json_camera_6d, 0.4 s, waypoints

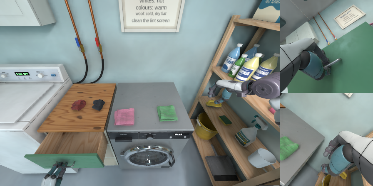R 439 31 641, -3 65 76, -18 -75 63, 27, tips 21 34 153, 30 82 154, 6 82 154. L -470 448 671, -1 -32 95, 0 95 32, 0, tips 22 -47 152, 31 -60 152, 6 -57 153. Base. Head 0 40. Camera 1517, 0 -76 -65
{"right": {"position": [0.439, 0.031, 0.641], "rotation": [-0.984, 0.113, -0.141, -0.178, -0.753, 0.634], "gripper": 0.027, "thumb": [0.021, 0.034, 0.153], "index": [0.030, 0.082, 0.154], "middle": [0.006, 0.082, 0.154]}, "left": {"position": [-0.470, 0.448, 0.671], "rotation": [1.000, -0.004, 0.004, 0.002, 0.948, 0.319], "gripper": 0.000, "thumb": [0.022, -0.047, 0.152], "index": [0.031, -0.060, 0.152], "middle": [0.006, -0.057, 0.153]}, "base": [0.000, 0.000, 0.000], "head": [0.000, 0.700]}

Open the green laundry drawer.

{"right": {"position": [0.439, 0.031, 0.640], "rotation": [-0.984, 0.113, -0.141, -0.178, -0.753, 0.633], "gripper": 0.027, "thumb": [0.021, 0.034, 0.154], "index": [0.030, 0.082, 0.154], "middle": [0.006, 0.081, 0.155]}, "left": {"position": [-0.470, 0.474, 0.640], "rotation": [1.000, -0.001, 0.005, -0.001, 0.949, 0.316], "gripper": 0.000, "thumb": [0.024, -0.072, 0.142], "index": [0.029, -0.049, 0.147], "middle": [0.007, -0.053, 0.150]}, "base": [0.000, 0.000, 0.000], "head": [0.000, 0.700]}
